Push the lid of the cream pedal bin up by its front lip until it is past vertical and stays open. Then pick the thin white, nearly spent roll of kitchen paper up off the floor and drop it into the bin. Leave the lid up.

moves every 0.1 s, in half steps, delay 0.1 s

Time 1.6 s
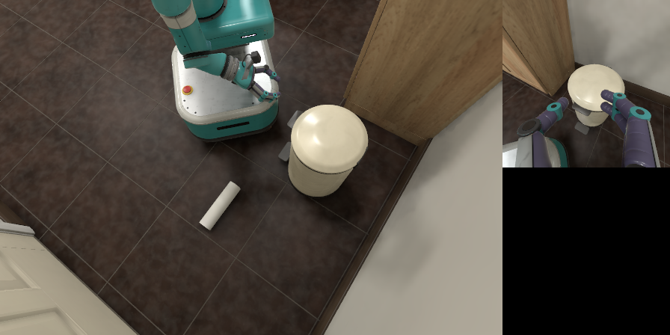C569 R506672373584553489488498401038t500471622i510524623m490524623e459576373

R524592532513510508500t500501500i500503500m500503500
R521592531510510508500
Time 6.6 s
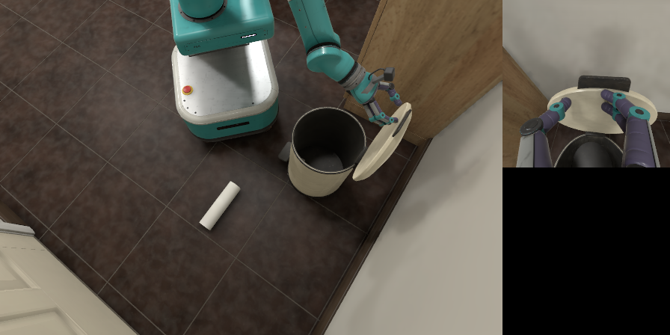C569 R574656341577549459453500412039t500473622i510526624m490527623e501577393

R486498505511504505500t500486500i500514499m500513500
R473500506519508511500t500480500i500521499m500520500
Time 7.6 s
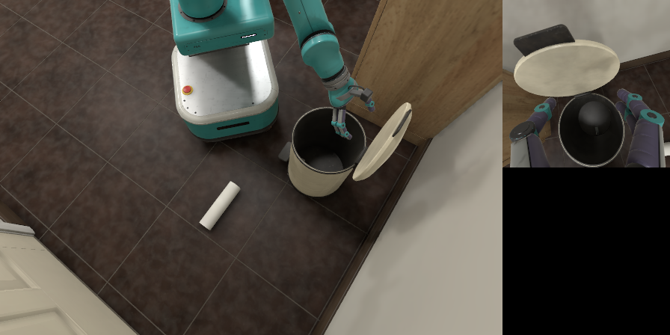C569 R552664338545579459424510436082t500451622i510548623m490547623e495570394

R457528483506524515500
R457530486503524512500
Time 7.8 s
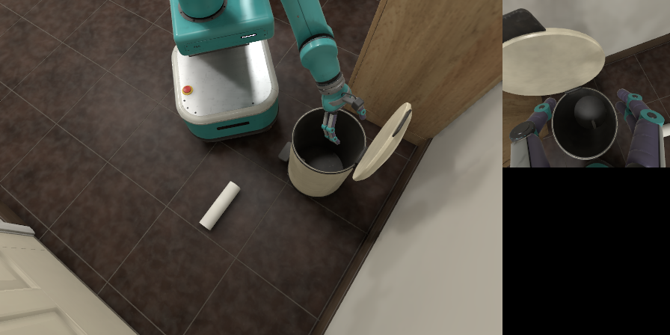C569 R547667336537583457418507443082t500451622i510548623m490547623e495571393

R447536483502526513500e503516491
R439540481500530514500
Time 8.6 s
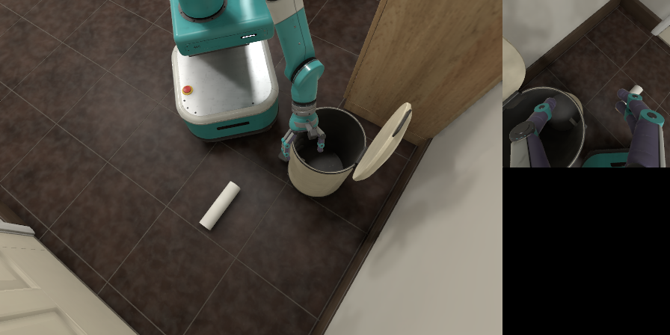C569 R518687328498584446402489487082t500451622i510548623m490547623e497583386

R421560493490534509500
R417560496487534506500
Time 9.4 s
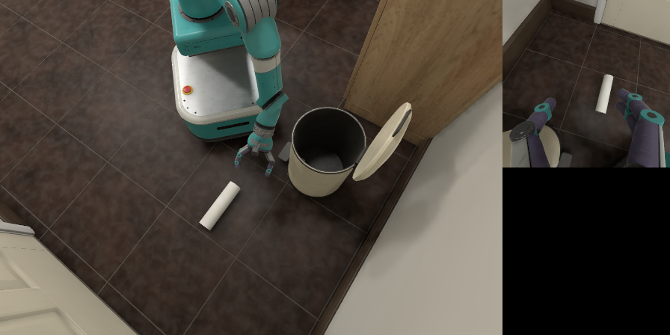C569 R477714328466573440408488538082t500451622i510548623m490547623e491606374

R409556511484526498500
R408554514485524496500
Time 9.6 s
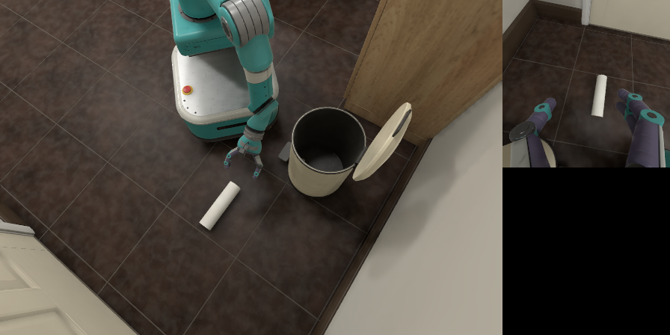C569 R470718329462570440411490545082t500451622i510548623m490547623e487613372

R418548514485522496500
R430542514487520495500
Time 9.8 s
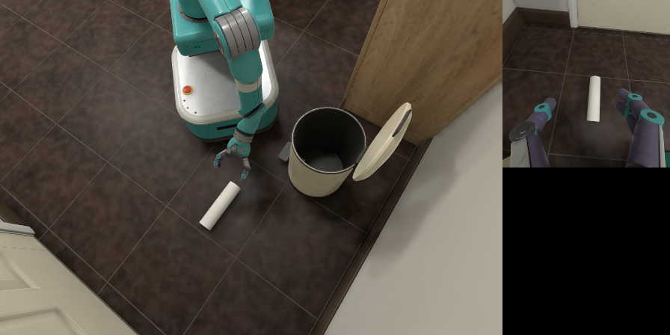C569 R458725330457567439416495554082t500451622i510548623m490547623e482620370

R445532511489516495500
R460522508491510497500
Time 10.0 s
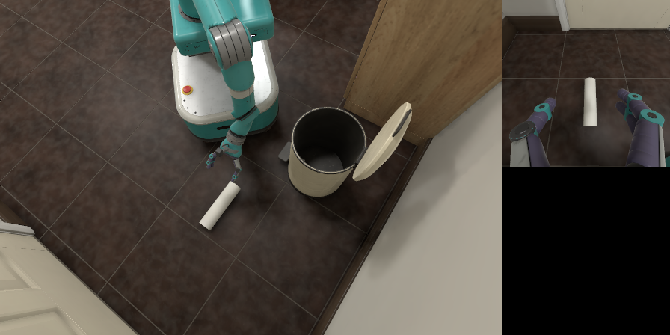C569 R454727331456566439418499558082t500451622i510548623m490547623e478624369

R479512505
R491506501500502500500
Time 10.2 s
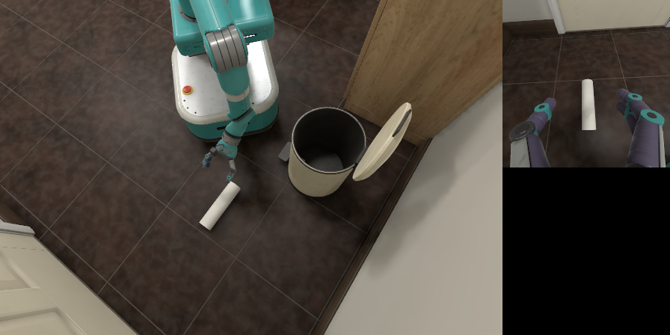C569 R451729332455565439420500559082t500451622i510548623m490547623e476626368

R500500500
hold
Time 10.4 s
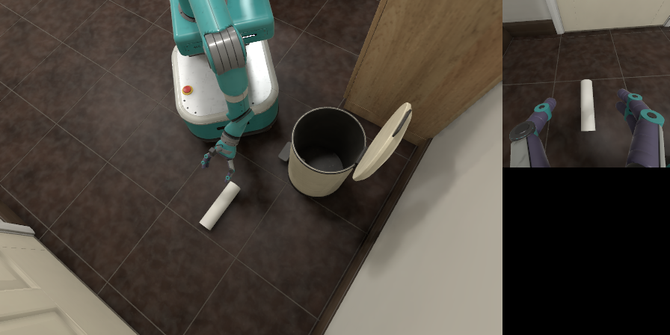C569 R451729332455565439420500560082t500451622i510548623m490547623e476626368

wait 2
R500502500
R500510500e500512500
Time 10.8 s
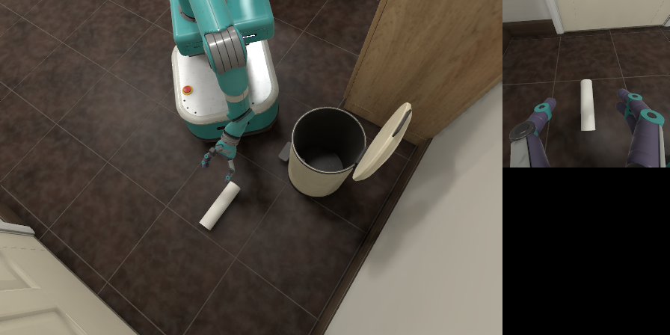C569 R451729332455565439420500560082t500451622i510548623m490547623e476626368

R500522500e500522500
R500532500e500534500
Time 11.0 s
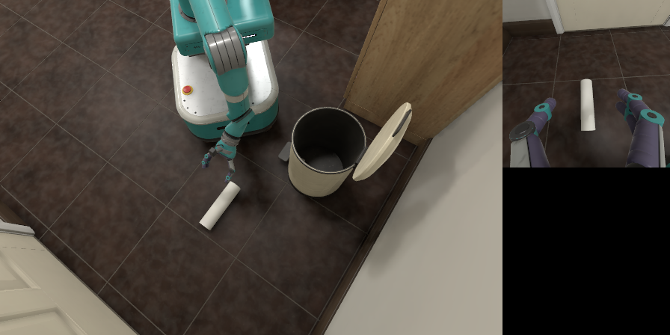C569 R451731332455565439420500560082t500451622i510548623m490547623e476629368

R500540500e500542500
R500550500e498552501
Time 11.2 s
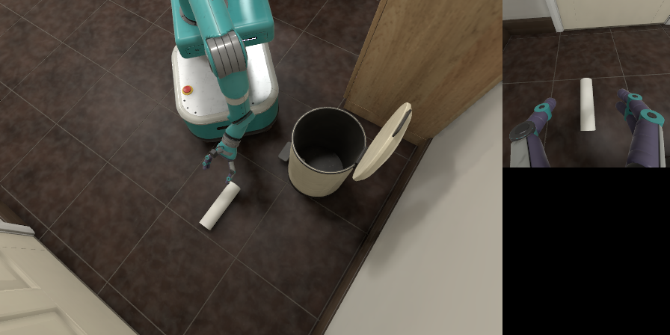C569 R451736332455565439420500560082t500451622i510548623m490547623e476633369

R500552500e499554503
R500544500e498544501
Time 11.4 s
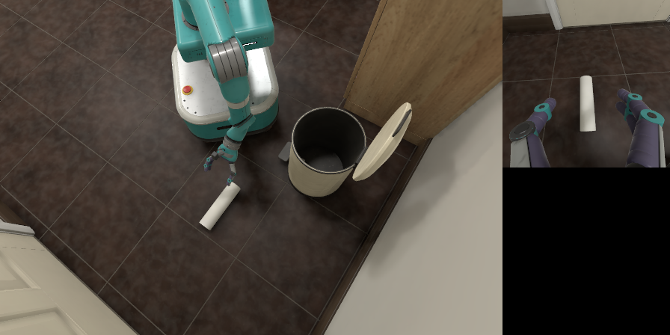C569 R451742332455565439420500560082t500451622i510548623m490547623e476639369

R500536500e500536500
R500532500e499534498
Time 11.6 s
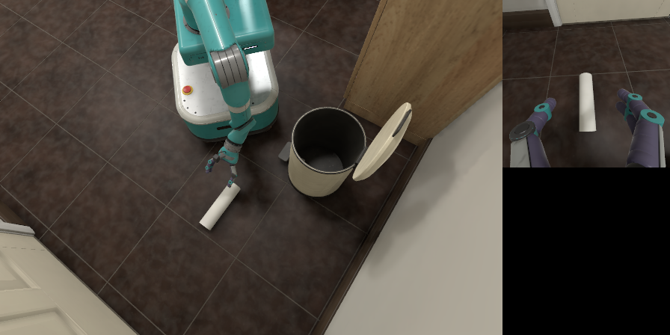C569 R451746332455565439420500560082t500451622i510548623m490547623e476643369

R500536500e500538500
R500536500e500536500
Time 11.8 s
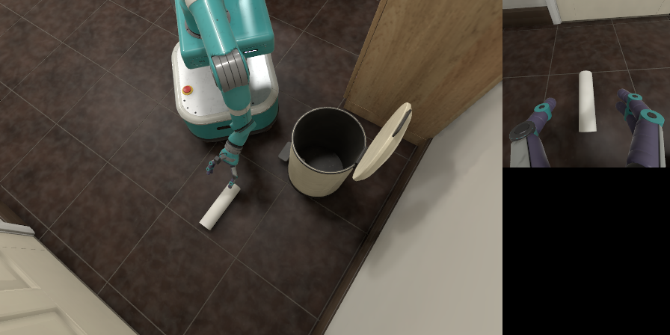C569 R451750332455565439420500560082t500451622i510548623m490547623e476647369

R500534500e500536500
R500534500e500536500
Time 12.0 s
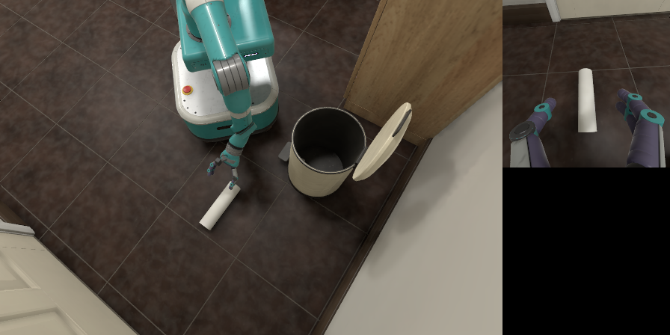C569 R451753332455565439420500560082t500451622i510548623m490547623e476651369

R500536500e500538500
R500536500e500538500
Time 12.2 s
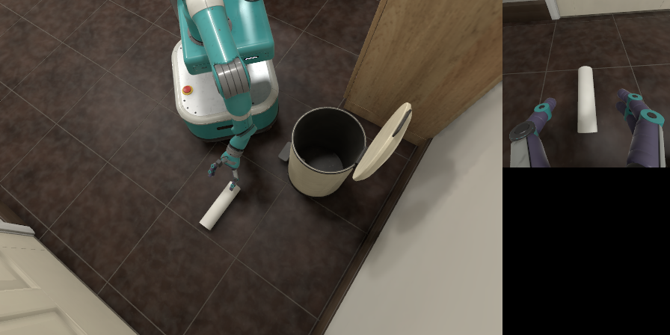C569 R451757332455565439420500560082t500451622i510548623m490547623e476655369

R500534500e500536500
R500534500e500536500
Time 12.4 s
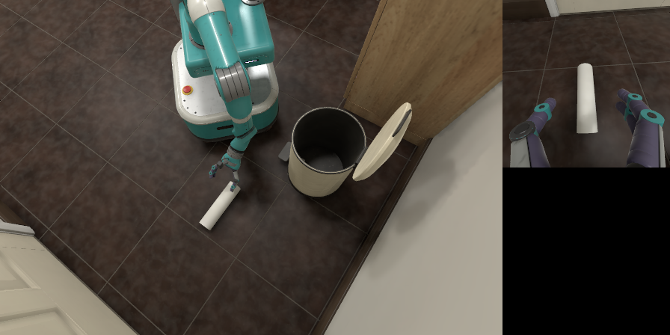C569 R451761332455565439420500560082t500451622i510548623m490547623e476658369

R500534500e500534500
R500532500e500534500
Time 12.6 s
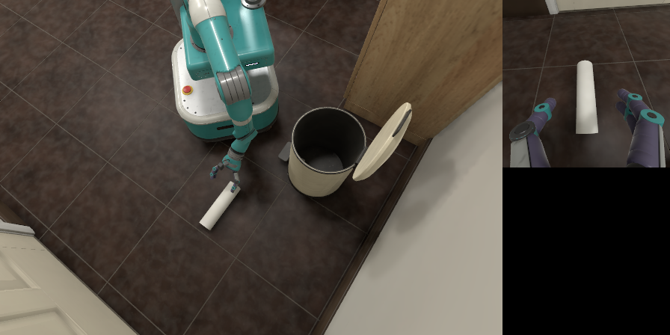C569 R451765332455565439420500560082t500451622i510548623m490547623e476662369

R500530500e500532500
R500530500e500530500
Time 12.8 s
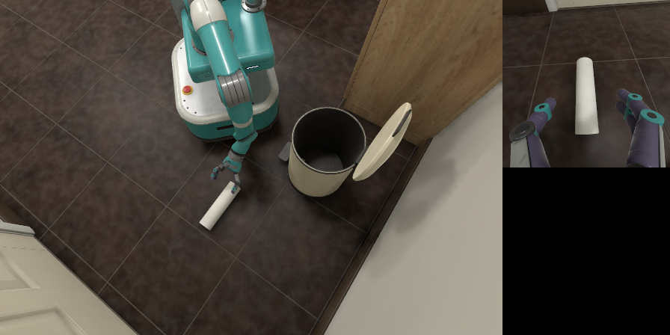C569 R451768332455565439420500560082t500451622i510548623m490547623e476665369

R500530500e500530500
R500528500e502530499
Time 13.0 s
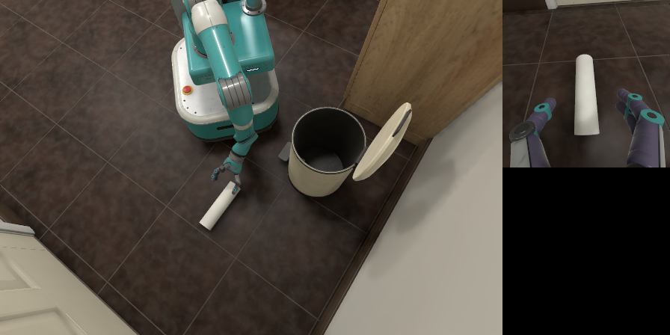C569 R451772332455565439420500560082t500451622i510548623m490547623e476669369

R500532500e502534499
R500532500e501532497
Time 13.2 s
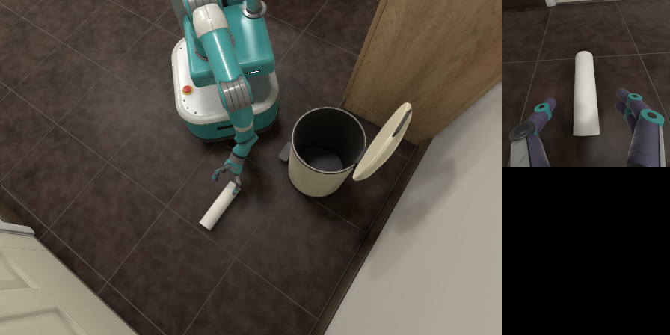C569 R451774332455565439420500560082t500451622i510548623m490547623e476672369

R500524500e501524497
R500512500
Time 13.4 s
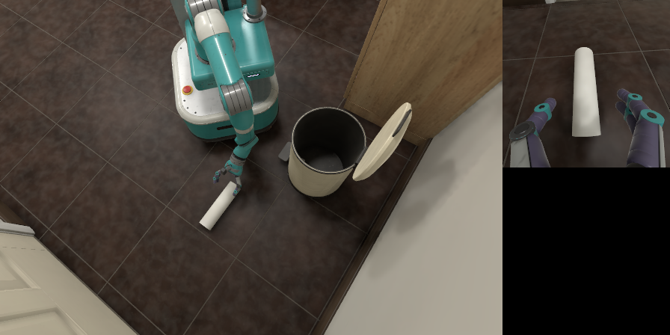C569 R451777332455565439420500560082t500451622i510548623m490547623e476675368

hold
hold
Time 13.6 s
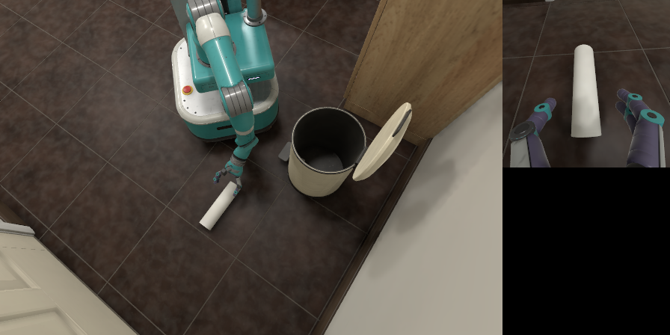C569 R451778332455565439420500560082t500451622i510548623m490547623e476675368

hold
hold
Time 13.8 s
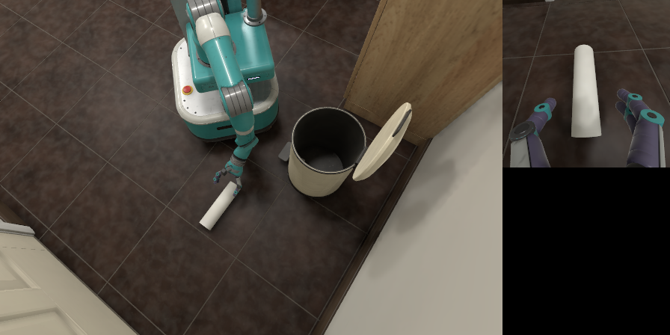C569 R451778332455565439420500560082t500451622i510548623m490547623e476675368

R498524494t500506500i500495500m500495500
R495548489
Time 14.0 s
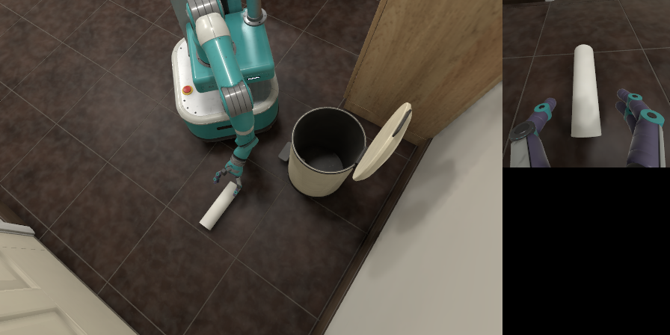C569 R451780331455565439420500560080t500452622i510547623m490547623e476677369

R494562487i500495500
R495564489i500495500m500495500
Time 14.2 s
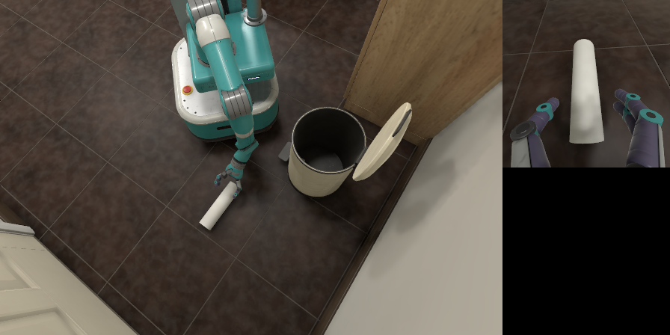C569 R450787330454565440420500560072t500456622i510543623m490543623e474684370

R495558489500498500500i500495500m500495500
R494546492t500501500i500495500m500495500
